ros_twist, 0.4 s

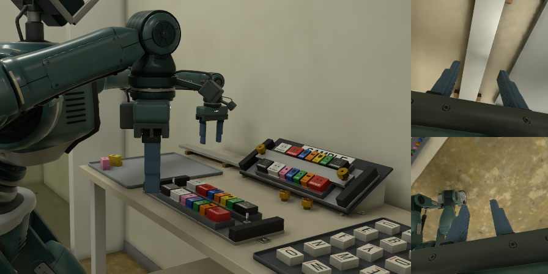R 331 -400 229, 1 0 -100, 8 -100 0, 34. L 418 664 74, -2 0 -100, -79 -62 1, 61. Base. Camera 410 -1107 435, -1 98 -19, 100 1 3

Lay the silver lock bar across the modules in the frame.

right_twist: {linear: {x: 0.000, y: 0.000, z: 0.000}, angular: {x: 0.00, y: 0.00, z: 0.00}}
right_gripper: {position: 0.034}
left_twist: {linear: {x: 0.006, y: 0.004, z: -0.025}, angular: {x: 0.00, y: 0.00, z: 0.00}}
left_gripper: {position: 0.061}
cmd_vel: {linear: {x: 0.000, y: 0.000}, angular: {z: 0.000}}
